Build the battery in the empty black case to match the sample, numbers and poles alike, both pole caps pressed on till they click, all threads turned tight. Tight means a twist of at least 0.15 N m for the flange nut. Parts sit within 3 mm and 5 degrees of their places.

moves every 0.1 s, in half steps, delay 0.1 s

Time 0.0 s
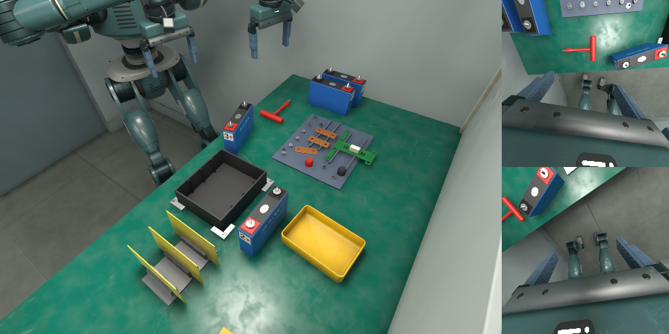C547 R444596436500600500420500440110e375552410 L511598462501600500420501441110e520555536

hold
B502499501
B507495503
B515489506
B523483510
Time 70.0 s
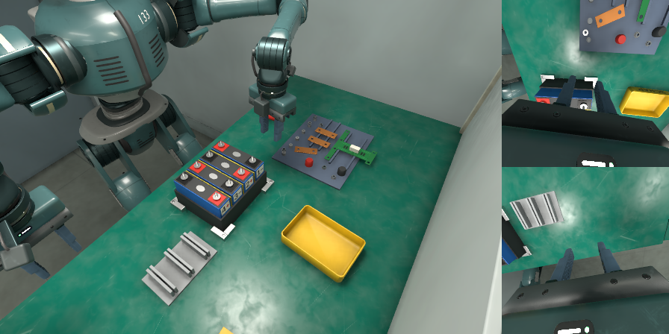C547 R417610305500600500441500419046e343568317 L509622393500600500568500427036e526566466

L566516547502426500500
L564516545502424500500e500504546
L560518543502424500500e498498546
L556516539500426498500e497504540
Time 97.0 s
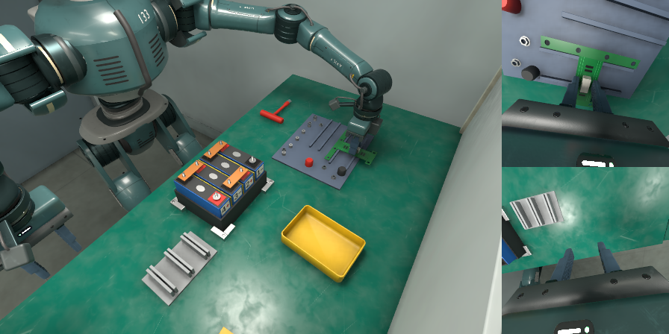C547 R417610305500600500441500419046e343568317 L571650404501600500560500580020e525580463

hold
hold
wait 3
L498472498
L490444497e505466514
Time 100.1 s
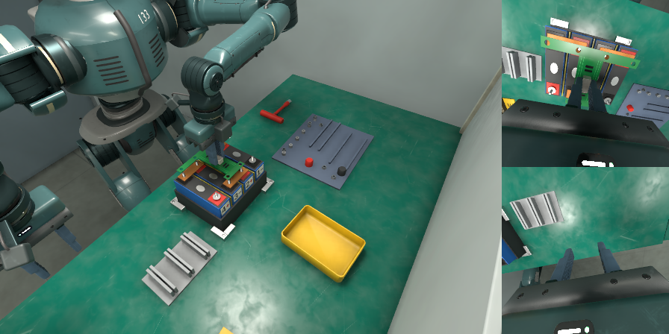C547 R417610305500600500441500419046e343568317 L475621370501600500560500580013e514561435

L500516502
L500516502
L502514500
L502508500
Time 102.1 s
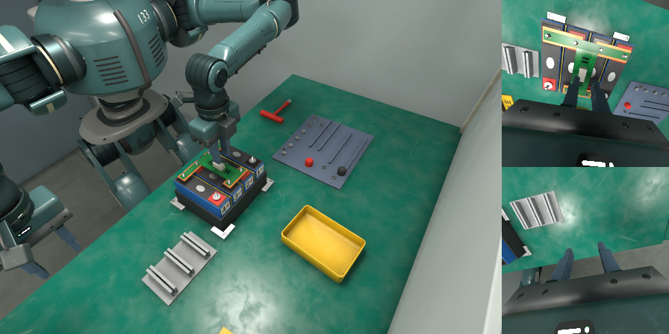C547 R417610305500600500441500419046e343568317 L480618372502600500558499581022e515561436

L582500521500444500500
L582512523500430500500
L590520524500426500500
L601528528500424502500
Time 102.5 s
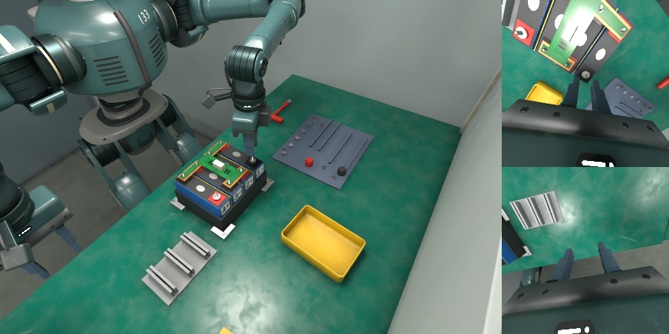C547 R417610305500600500441500419046e343568317 L496618376501600500525500597022e521561447

L607534529500426502500e516512545
L607536529502428500500
L603536527502426498500
L590538524500426498500
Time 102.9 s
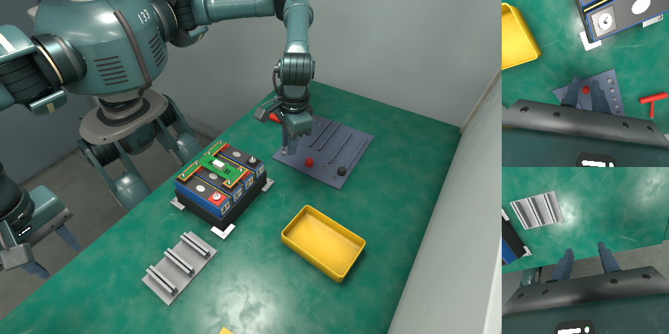C547 R417610305500600500441500419046e343568317 L519625383500600500468500595022e524564458

L582538521500424500500
L576542520500440500500
L574554520500468498500
L560556517500488498500
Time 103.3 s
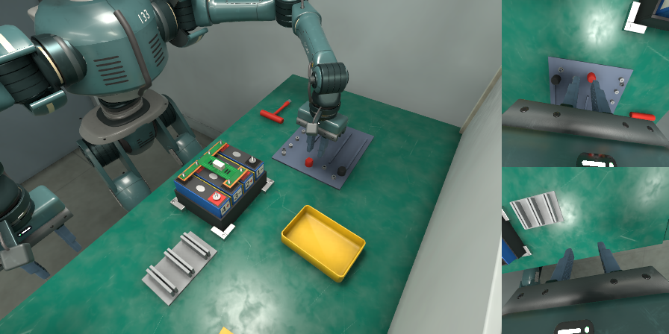C547 R417610305500600500441500419046e343568317 L538634388499600500424499565022e525569461

L535550509
L514532503
L504514500
hold
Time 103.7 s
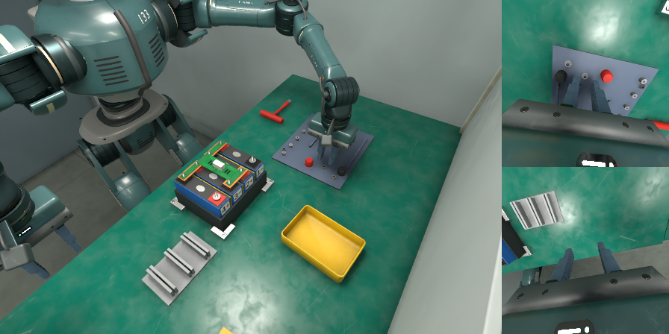C547 R417610305500600500441500419046e343568317 L547645390500600500421500561022e525574461

hold
L500498500
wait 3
L500498500
hold
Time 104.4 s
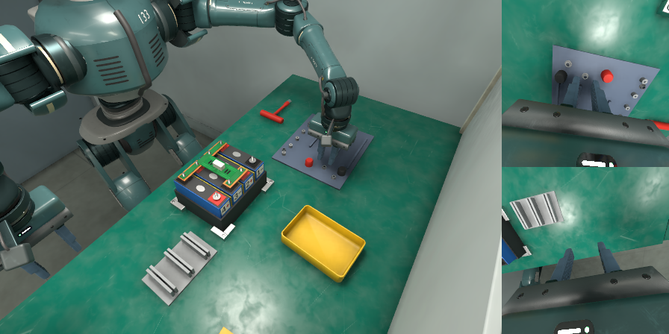C547 R417610305500600500441500419046e343568317 L547645390500600500421500561022e525574461

hold
hold
L500516500500498500500
L500530500
L500532500
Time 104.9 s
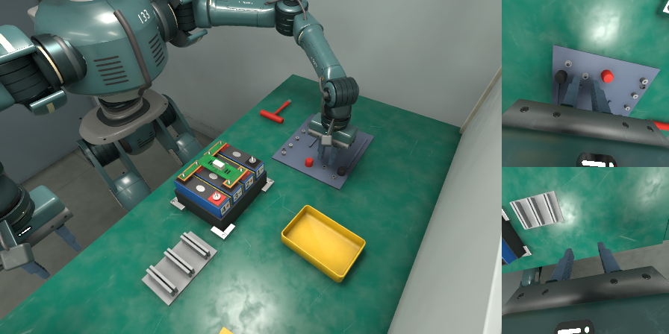C547 R417610305500600500441500419046e343568317 L547646390500600500420500561022e525575461

L500528502
L500518502
L500508500
hold
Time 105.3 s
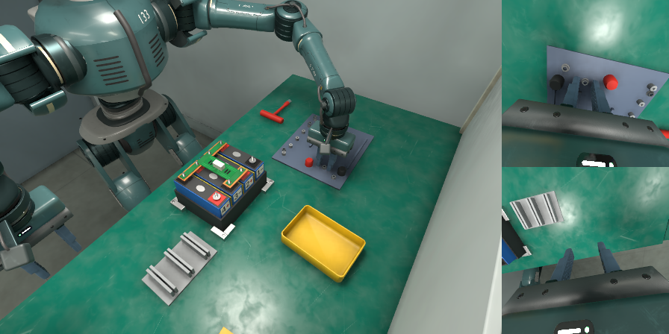C547 R417610305500600500441500419046e343568317 L547652390500600500420500560022e525577460

hold
L500500500500500500478
hold
hold
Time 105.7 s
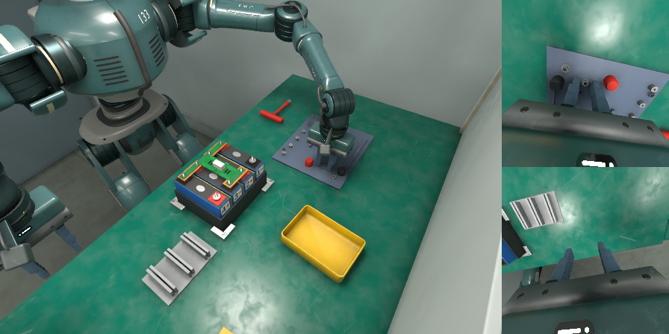C547 R417610305500600500441500419046e343568317 L547652390500600500420500560017e525578460

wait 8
L500502500
hold
hold
L488476501
L468450501500502500500
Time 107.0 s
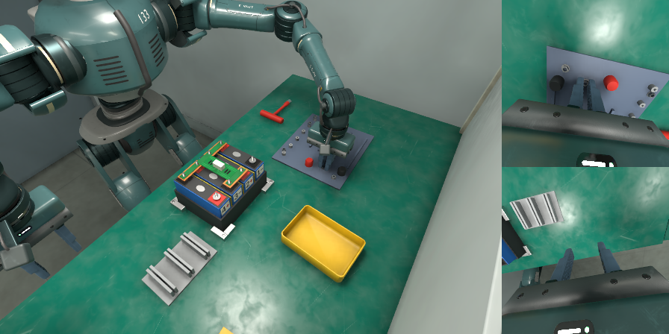C547 R417610305500600500441500419046e343568317 L547652390500600500420500560009e525578460

L436438501498514500500
Re502500500 L406440502500526502500e504460522
L390442503500532502500
L382444504500532502500
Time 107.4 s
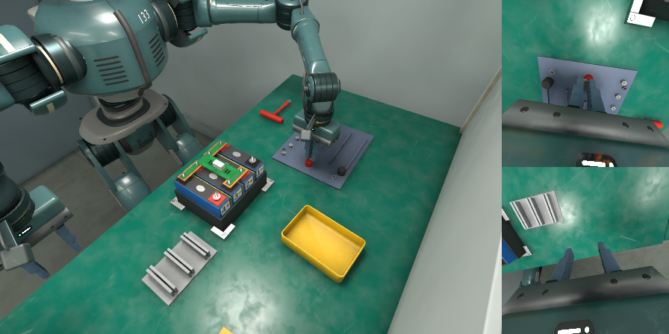C547 R417610305500600500441500419046e343568317 L534640390500600499427501568009e526571465

L382448504500530502500
L380448502502530502500
L382448502502530500500
L382448502500530500500
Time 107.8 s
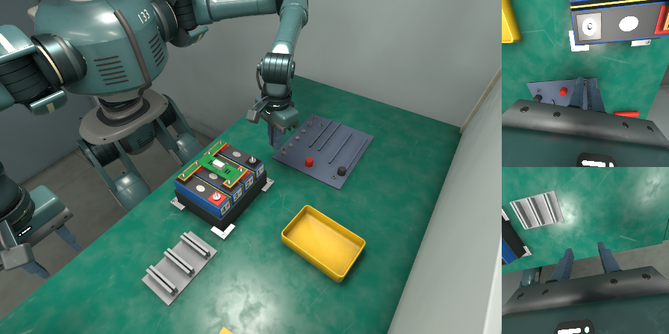C547 R417610305500600500441500419046e343568317 L508628391500600499445501583009e525564464

L384452504500532502500e487466461
L392460503500532502500
L414482501500522502500
L446502501502510502500
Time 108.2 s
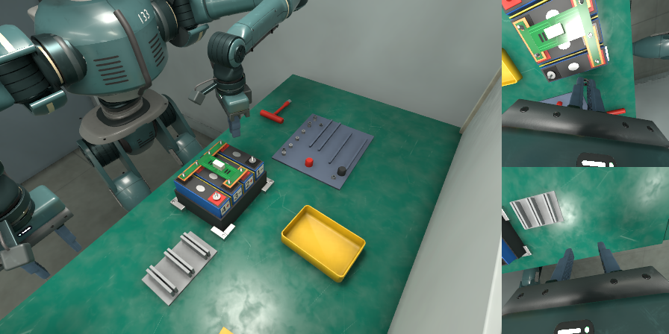C547 R417610305500600500441500419046e343568317 L483618392501600499466501594009e523557456

L474506500
L492504501
hold
L500500500
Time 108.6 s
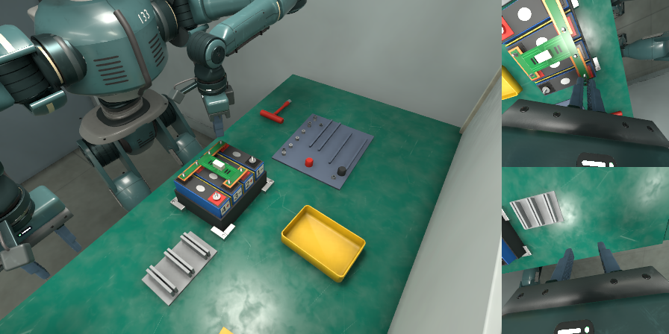C547 R417610305500600500441500419046e343568317 L475618392500600500470500596009e521557451

L500500500
L502508500
L502518500
L502522500
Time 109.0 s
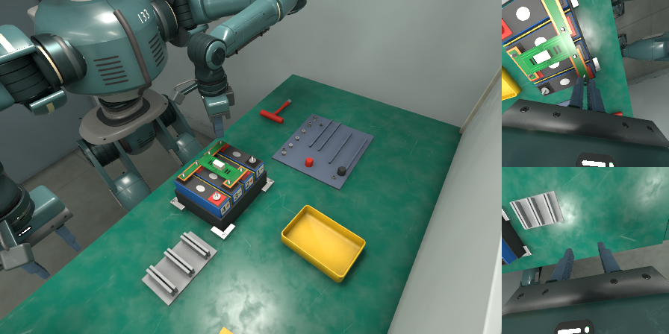C547 R417610305500600500441500419046e343568317 L475619392500600500470500596009e521557451

L502522500
L502516500
L500512500
L500512500
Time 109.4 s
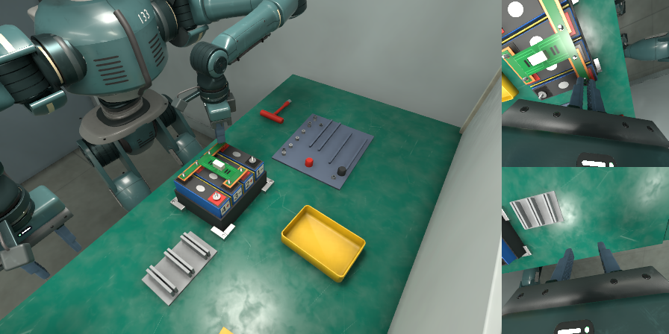C547 R417610305500600500441500419046e343568317 L476623392500600500470500595009e522559451

L500510500
L500506500
hold
hold
L500504500500546500500
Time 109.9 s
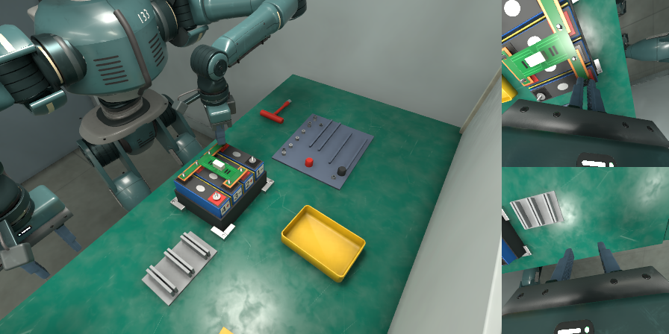C547 R417610305500600500441500419046e343568317 L476625392500600500470500595009e522560451

L500504500500594500500
L500504500500610500500
L500504500500612500500e500504498
L500504500500612500500
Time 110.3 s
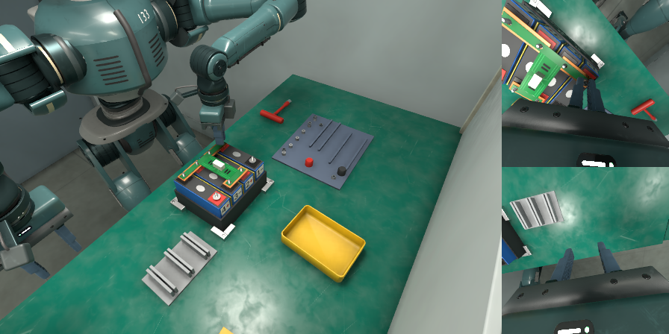C547 R417610305500600500441500419046e343568317 L476625392501600500515500599009e522562451

L500504500500614500500
L500504500500612500500
L500502500500610500500
L500502500500614500500
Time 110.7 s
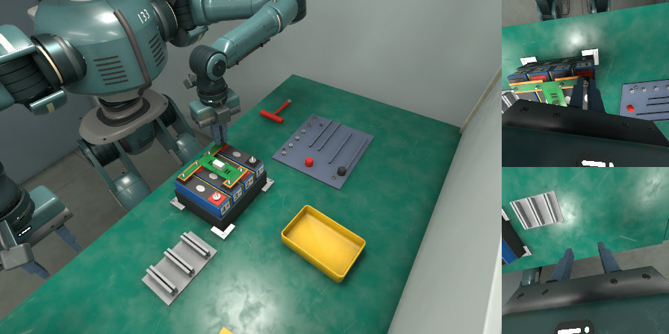C547 R417610305500600500441500419046e343568317 L475625392501600500589499546009e522563450

L500502500500614500500e500502500
L500502500500612500500
L500502500498612500500
L500502500498612502500
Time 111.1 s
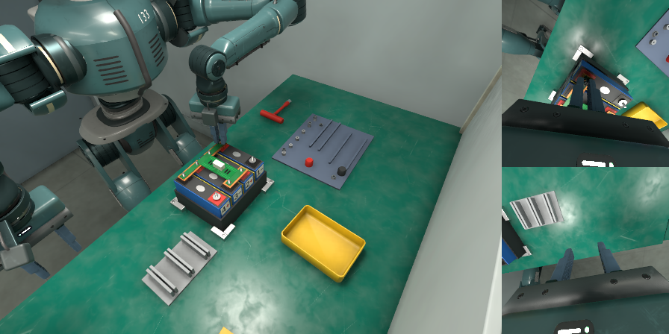C547 R417610305500600500441500419046e343568317 L475625392502600500593498463009e522564450

L502502500500612500500
L502502500500610500500e502502504
L502502500500612500500
L502502500498612500500
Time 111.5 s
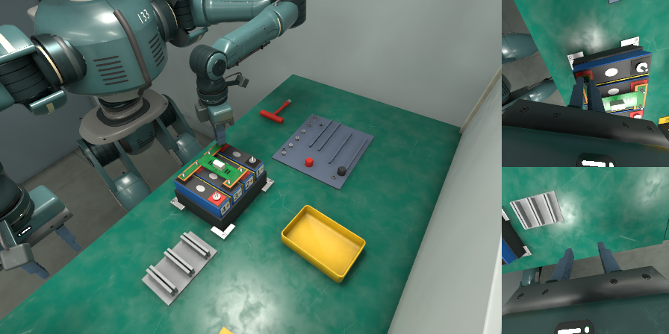C547 R417610305500600500441500419046e343568317 L475625392501600499534499406009e523565451

L502502500498610500500
L502502500500610500500
L502502500500612500500e500500500
L502502500498612500500
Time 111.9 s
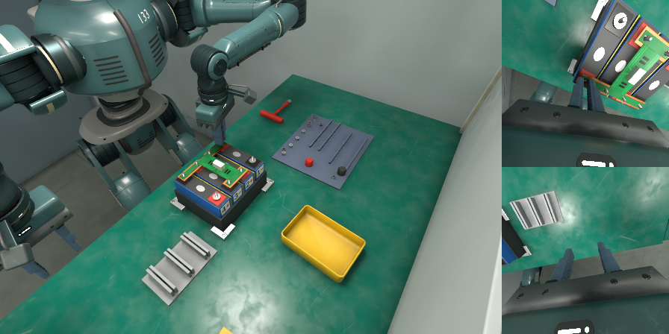C547 R417610305500600500441500419046e343568317 L475625392500600499462499408009e523567451

L502502500498610500500
L500502498498610500500
L500502498498610500500
L500502498498612500500e498500496
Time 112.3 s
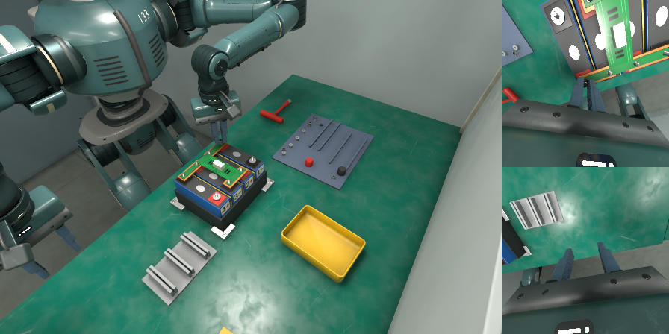C547 R417610305500600500441500419046e343568317 L475625392499600499403499478009e523568452

L500502498498604500500
L500502500500564500500
hold
hold
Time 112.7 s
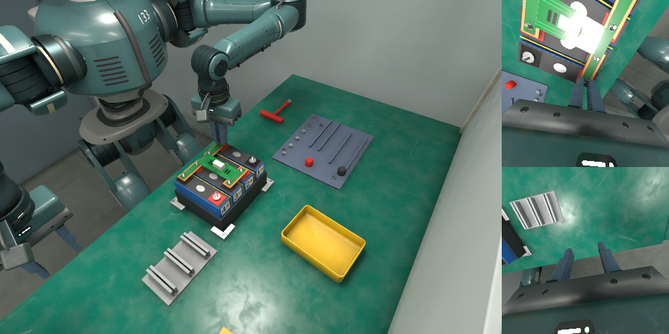C547 R417610305500600500441500419046e343568317 L476625392500600500411500546009e523568451

hold
L500502498500500500510
L500502498500500500507
hold
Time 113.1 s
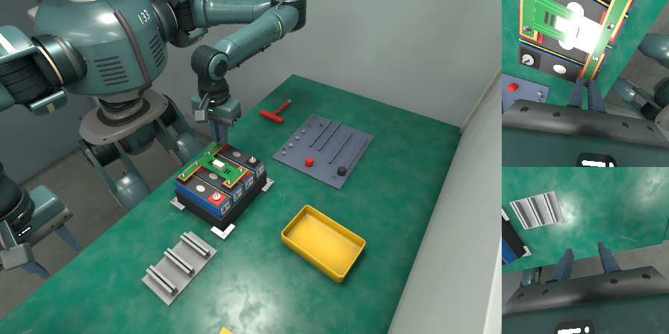C547 R417610305500600500441500419046e343568317 L476625392500600500412500547015e523568451

hold
L500500500500474500500
L500500500500428500500
L500500500500396500500
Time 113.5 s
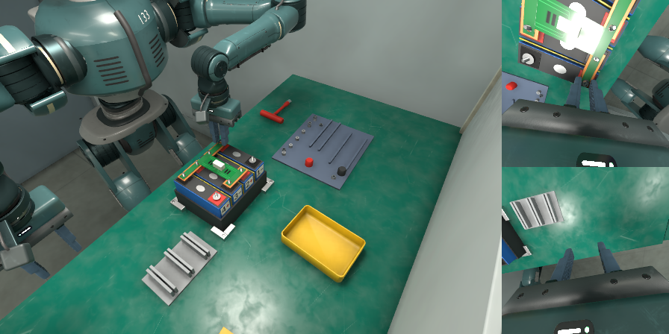C547 R417610305500600500441500419046e343568317 L476626392500600500408500540016e523568451

L500498500500386500500
L500498500500386500500e500490502
L500500500500386500500
L500500500502386500500
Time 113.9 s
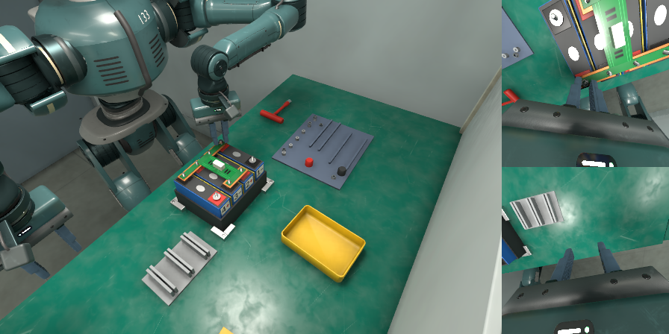C547 R417610305500600500441500419046e343568317 L475625392500600499408499460016e523567451

L500500500502386502500
L500500500500386500500
L500500500500386500500e498490498
L500500500500386500500
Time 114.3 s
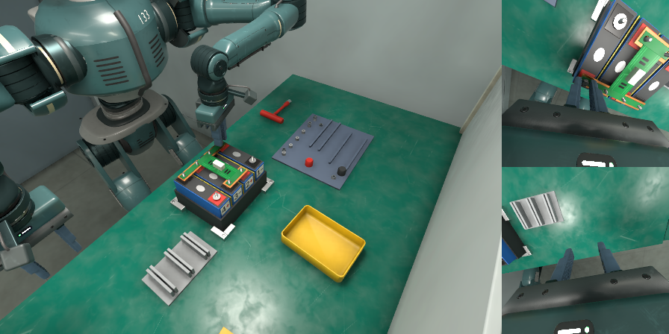C547 R417610305500600500441500419046e343568317 L476625392500600499472499404016e523567451

L500500500500388500500
L500500502502388500500
L500500500502386500500
L500500500500386500500e498490498
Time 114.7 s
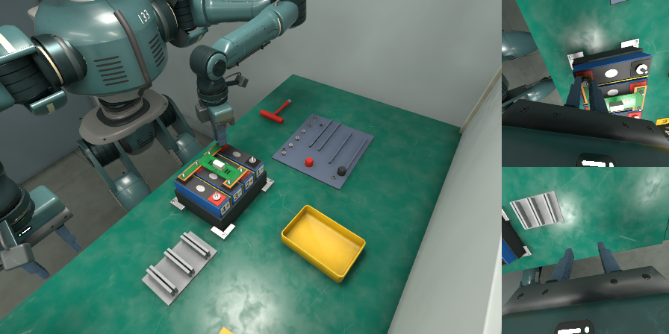C547 R417610305500600500441500419046e343568317 L476625392501600499556499417016e522565451

L500500500500386500500
L502500500500386500500
L500500500500384500500
L500500500500386500500
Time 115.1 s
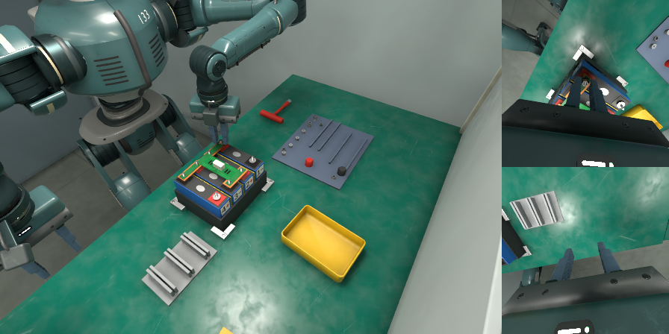C547 R417610305500600500441500419046e343568317 L476625392501600500599499489016e522564451

L500500500502388500500e500492500
L500500500502386500500
L500500500500386500500
L500500500500386500500e498490500
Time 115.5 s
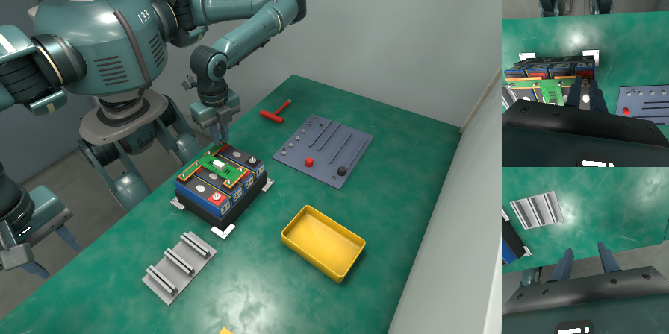C547 R417610305500600500441500419046e343568317 L476625392501600500572499569016e522563450

L500500500500388500500
L500500500500412500500
L500500500502458500500
L500500500500490500484
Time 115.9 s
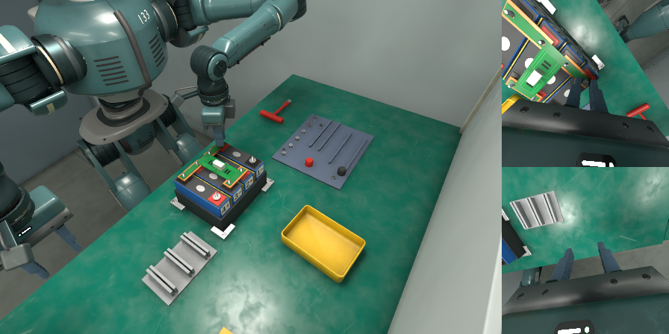C547 R417610305500600500441500419046e343568317 L476625392500600500507500600016e522561451

hold
hold
L500500500
L500500500500526500500
